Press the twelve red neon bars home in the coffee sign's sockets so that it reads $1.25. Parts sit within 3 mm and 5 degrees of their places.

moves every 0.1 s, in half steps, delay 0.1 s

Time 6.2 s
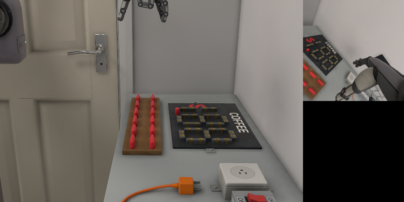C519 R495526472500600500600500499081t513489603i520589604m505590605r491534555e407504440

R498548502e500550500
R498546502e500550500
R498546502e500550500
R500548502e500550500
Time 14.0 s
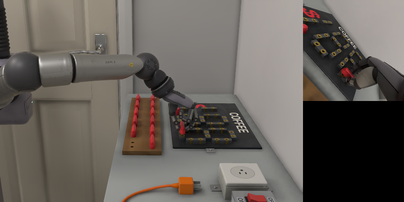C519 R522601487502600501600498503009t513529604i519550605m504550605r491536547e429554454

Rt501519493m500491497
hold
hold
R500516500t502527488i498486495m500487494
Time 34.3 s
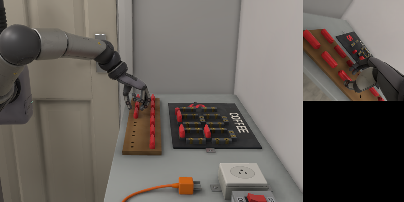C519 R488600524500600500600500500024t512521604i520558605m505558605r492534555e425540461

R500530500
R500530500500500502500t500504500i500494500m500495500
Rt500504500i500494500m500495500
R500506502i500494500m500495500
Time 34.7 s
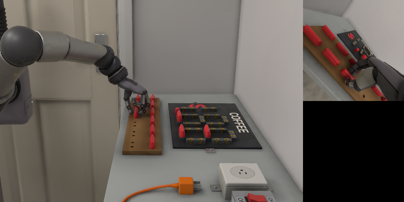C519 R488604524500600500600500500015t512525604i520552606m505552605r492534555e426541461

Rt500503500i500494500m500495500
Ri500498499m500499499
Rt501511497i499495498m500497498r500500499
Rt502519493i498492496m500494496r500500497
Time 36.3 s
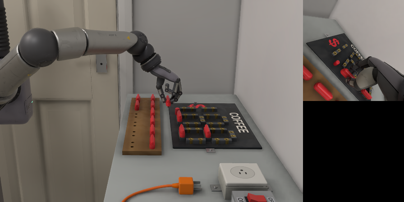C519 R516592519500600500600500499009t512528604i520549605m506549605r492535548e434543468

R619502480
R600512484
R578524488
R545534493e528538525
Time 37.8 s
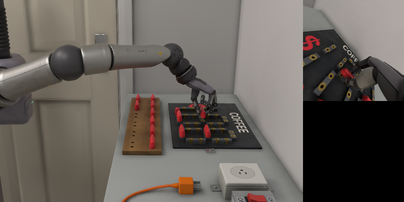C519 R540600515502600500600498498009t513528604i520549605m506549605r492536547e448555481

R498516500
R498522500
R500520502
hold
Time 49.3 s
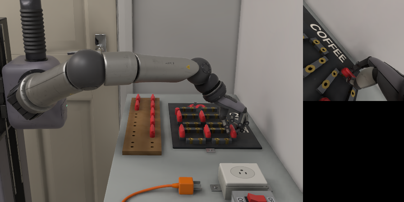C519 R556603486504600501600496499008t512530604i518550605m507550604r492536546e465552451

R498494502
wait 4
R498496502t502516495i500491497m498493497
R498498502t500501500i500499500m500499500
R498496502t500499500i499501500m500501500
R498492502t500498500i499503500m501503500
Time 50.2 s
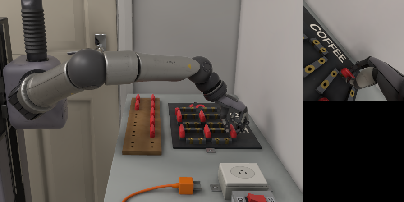C519 R557603486503600501600497499011t512528605i519551606m507551605r492536546e465551451

R498470502t500497499i499504499m501504499e498500498
R494450501t500493500i500506500m500506500r500499502
R472452503i501505500m499504500r500498505
R441464504t500496500r500498506
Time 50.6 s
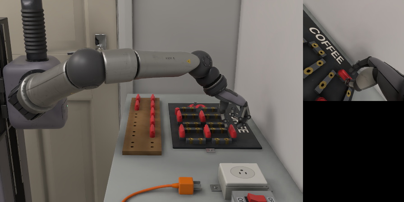C519 R556598486503600501600497499021t512523604i518556606m507557605r492535548e465551451

R409482507i501501500m499501500r500499505
R387492506500500502500r500500504
R374496509m499500500e426508440
R370498509498500504500r500500502e428520442
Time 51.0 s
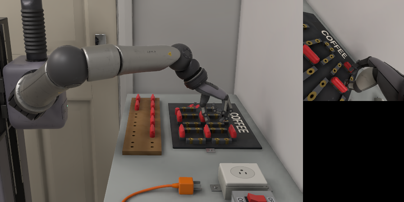C519 R541595487503600501600497499025t512521604i519558606m506558605r492534554e456548444

R370500509498498504500
R370500509
R370502511500498504500e437548451
R376506509500500504500e450566455
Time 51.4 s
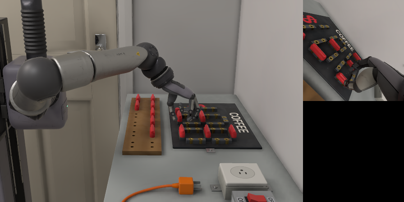C519 R519595488502600500600498500025t512521604i519558606m505558605r492534555e443552434

R399516508500500504500e466570462
R427526505e477560473
R459526504
R482520502
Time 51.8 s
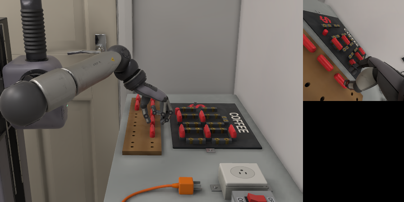C519 R502598489501600500600499500025t512521604i519558606m505558605r492534555e436563427

hold
R500504502
hold
hold
hold
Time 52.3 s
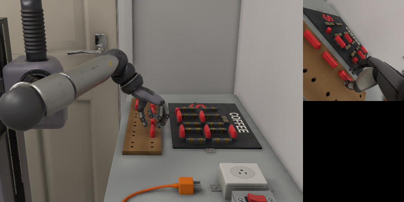C519 R501600489500600500600500500025t512521604i519558606m505558605r492534555e435566427

hold
hold
R500500502
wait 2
R502518500t501504501i501494500m500496501
R504532500500502500500
R502532500t500505500i500494500m500495500
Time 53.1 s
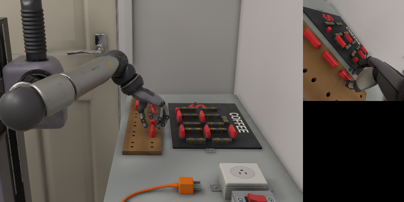C519 R501601489500600500600500500021t512522605i520555606m505556606r492534555e435566427

Rt500506500i500494500m500494500
Rt500506500i500494500m500494500
R500500502t500503500m500494500
Rt501506498i499496498m500498498
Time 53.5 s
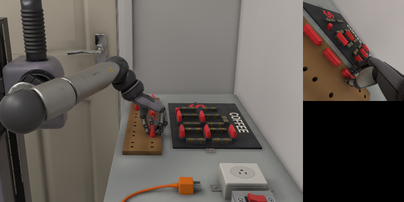C519 R501604489501600500600499499011t512526605i521550606m505550606r492534555e435567426

Rt502514495i498494497m500495497r500500498
Rt502521491i498491496m499492495
R500496502t502521491i498490496r500500497
R500484502t502520492
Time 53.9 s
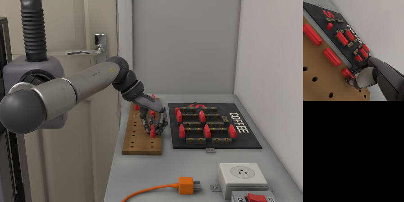C519 R501604489500600500600500499009t512528604i520549605m505550605r492534554e435567426

R502466500500496500500i498489496m500491496r500500498
R508450499500474500500t503519493r500500498
R517442496500450500500
R529450491500430500500r500500498
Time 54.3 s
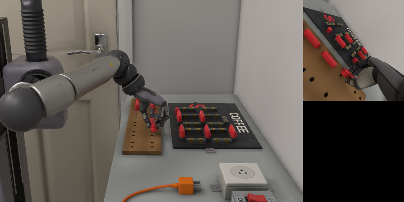C519 R502599489500600500600500507009t512528604i521549605m506550605r492534551e435566426

R540464486500422498500
R546480483500418498500r500500498
R550490483502418498500
R550496483502418498500
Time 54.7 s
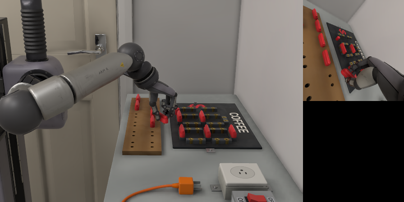C519 R509593486500600501587500550009t512528604i521549605m506550605r492534549e434567426

R550498483500418496500r500501499
R550498483500418496500
R550498483500418496500
R552498483502418496500
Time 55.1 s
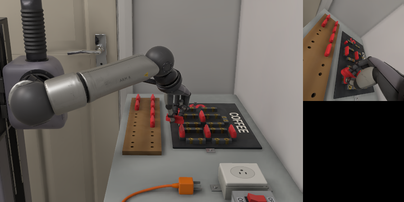C519 R517593483500600501553499585009t512528604i521549605m506550605r492535548e441564429

R556502482502420498500r500501499
R556510482500430498500e591494556
R554522483500446498500
R537534488500468498500
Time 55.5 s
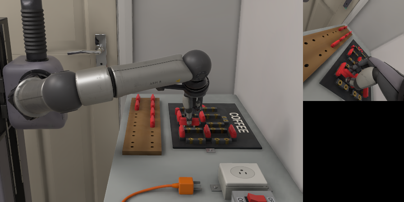C519 R527594480500600502511498599009t512528604i521549605m506550605r492536547e455560437

R519538494500484498500
R504528498
hold
hold
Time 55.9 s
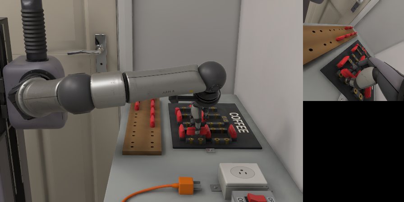C519 R531600478500600503501497600009t512528604i521549605m506550605r492536547e461562441

hold
R498498502
hold
R498500502502504500500
R498504500504510500500
R498512500504512500500
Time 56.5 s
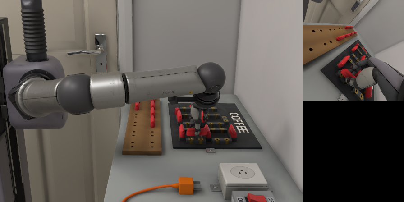C519 R531600478500600503502497600009t512528604i521549605m506550605r492536547e461562441

R498522500
R500522502
R500518502
hold
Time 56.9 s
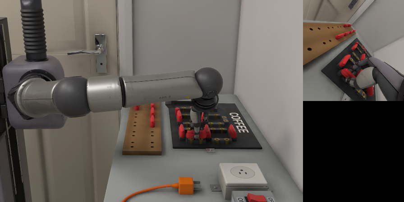C519 R530602478501600505507495600008t512528604i521549605m506550605r492536547e460563439

hold
hold
Rt504523491i497488495m499489495
R500516502t505529486i496485493m498486493
R502524502t505530485i496484493m498486492
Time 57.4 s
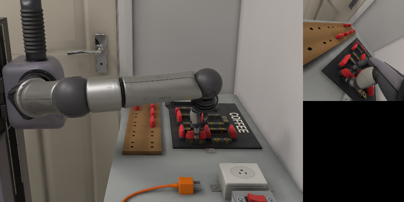C519 R530602478501600505507495600008t512528604i520548605m506550605r492536547e460564439

R502532500
R504532500t507530485m501486493
R504522500t505530485
R504508500
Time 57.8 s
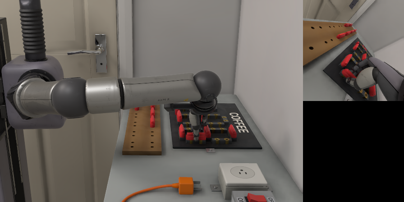C519 R530604478501600505506495600008t511528604i516548605m504549604r492536547e460564439

R502496500
R502494502
hold
R502496502
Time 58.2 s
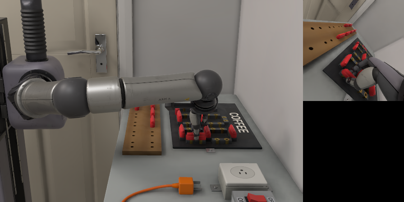C519 R530603478500600505506495600008t511529604i516549605m505550605r492536547e459564439

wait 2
Rt503516495i501491497m500492497
R500498502t499500500i500499500m500499500
Rt500499500i499501500m500501500
R500492502t500498500i499503500m500503500
R500472502t500497499i499504499m500504499
R496450504500504500500t500494500i500507500m500506500r500499502
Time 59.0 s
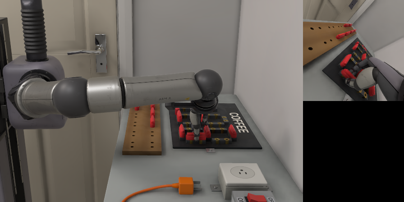C519 R530603478500600505507495600013t511526604i516551606m505552606r492536547e459564439

R480450518500522500500t501495500i502506500m500505500r500499504
R464464537498542502500r500498505
R451480549498560502500t501499500i503502500r500499505
R446490555500570502500r500499504e428508456
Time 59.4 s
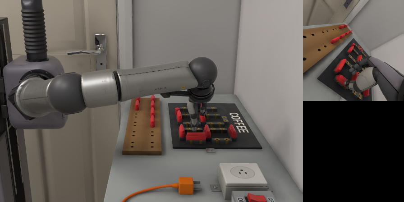C519 R528596480500600504517496598024t512521604i517557605m505557605r492534551e456561437

R446496555500576500500r500500503
R448498551500580500500
R450498551500580502500
R452498551500580502500
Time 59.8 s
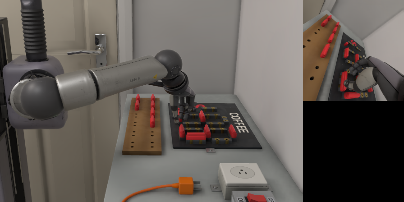C519 R519595489501600502557498582025t512520604i519558605m505558605r492534555e444562431

R452498551500578502500
R453498549500580502500
R450500551500580502500e504450522
R450504553500578502500
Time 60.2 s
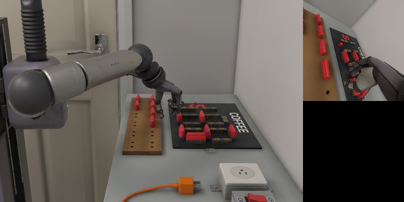C519 R511595497501600501588499548025t512520604i519558605m505558605r492534555e439557431

R453514549500570500500
R461526542500558500500
R475526526500536500500
R489520513500518502500
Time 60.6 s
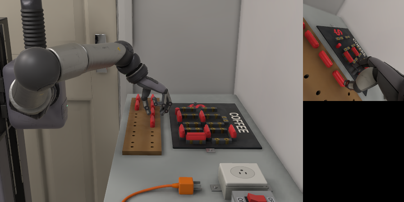C519 R503597505501600500600499508025t512520604i519558605m505558605r492534555e442546437

hold
hold
hold
hold
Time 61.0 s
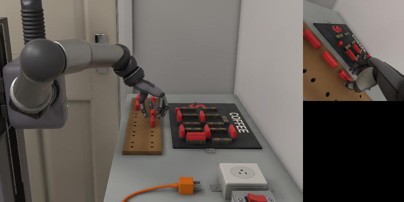C519 R501600507500600500600500500025t512520604i519558605m505558605r492534555e444544440

R500518502t500504500i500495500m500495500
R502532500
R502532500t500504500i500495500m500495500
Rt500503500i500495500m500495500
Rt500503500i500495500m500495500
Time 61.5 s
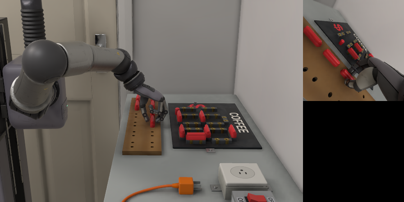C519 R502604507500600500600500500017t512524604i519553605m505553605r492534555e445545440

Rt500503501i500495500m500495500
Rt500499501i500494500m500499500
Rt501504499i500498499m500498499
Rt502513496i499495498m500495497r500500498
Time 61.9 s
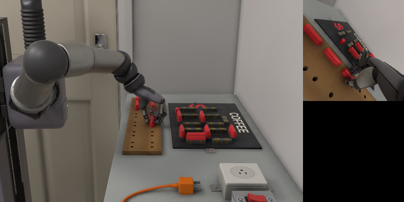C519 R502604507500600500600500500012t512525605i520549606m505549606r492534555e445545440

R500496500t502520492i498493496m499492495
R500484502t502520492i498491496m499491495r500500497
R502466500500498500500t502520493i498489496m499490496
R514446497500478498500t502519493r500500498
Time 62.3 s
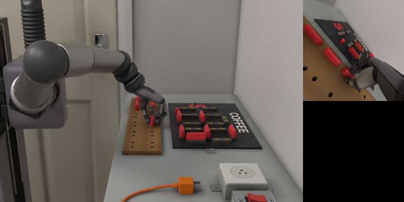C519 R502604506500600500600500500009t513527604i519549605m505548605r492534553e445545440

R531436493500456498500r500500498e483528474
R554446487500436498500r500500498e495542471
R570466485500426500500
R580486482500420498500t501519493r500500498
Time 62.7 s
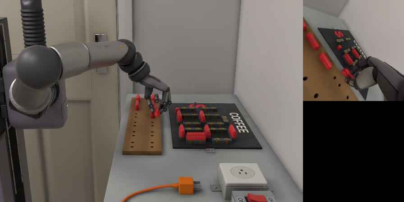C519 R506594505500600500598500520009t513527604i519549606m505548605r492534550e442548436

R582494482502416498500
R580498482502416496500
R580498482502416496500r500501499
R580500482500416496500
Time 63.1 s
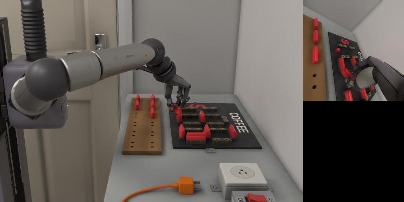C519 R520593502499600501578500563009t512527604i519548606m505548605r492534548e448553436

R582500482500416496500e585526549
R586500481500416496500e596528566
R588500481502420498500r500501499e603526589
R584508483502432498500e596532598
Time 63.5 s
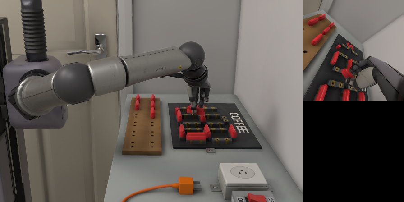C519 R534593499500600501538499592009t512527604i519548606m505548605r492535548e462557444

R574520486502448496500e586534599
R549534491500470496500
R525538495500486498500
R506528497
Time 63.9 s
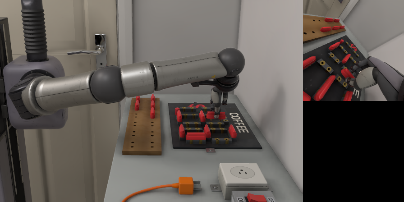C519 R547596496499600503505497600009t512527604i519548606m505548605r492536547e477563460

R500514498
hold
hold
hold
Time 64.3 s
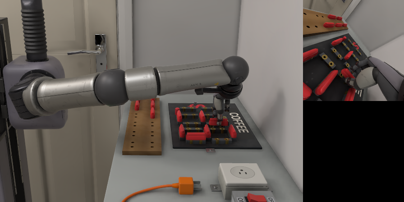C519 R548600496500600503503497600009t512527604i519548606m505548605r492536547e478565461

hold
hold
R498496502
R496496502
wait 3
R498502502500492498500
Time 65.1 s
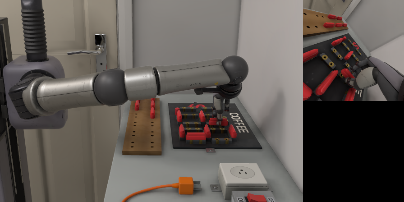C519 R548600496500600503504497600009t512527604i519548606m505548605r492536547e478564460

R498508502502486496500t501525489i498487494m500488493
R498526502502486498500t502526488i498486494m500487493
R500542502t502527488
R500536502500496500500
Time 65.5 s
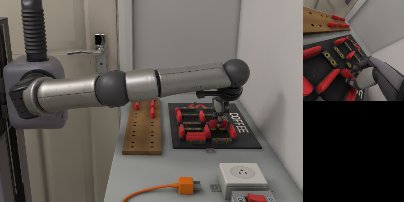C519 R548602496501600504497496600008t512527604i519548605m507548605r492536547e478566461

hold
R498506502
R498496502
R498494502
